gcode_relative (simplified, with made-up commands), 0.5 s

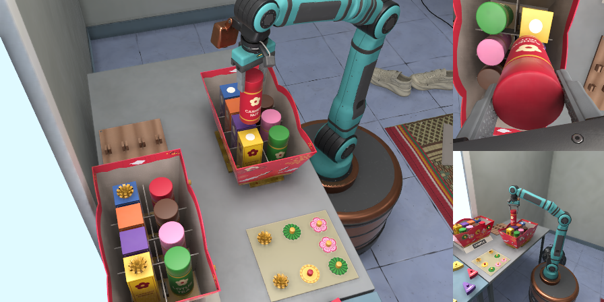R 548 12 347, 0 0 -100, 100 2 0, 62. Base. Camera 1160 734 1188, -38 -51 -77, -81 59 1

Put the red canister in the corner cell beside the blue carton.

G91 G1 X-82.3 Y-80.1 Z-8.8 A0.0 B0.4 C-3.8 S51.7
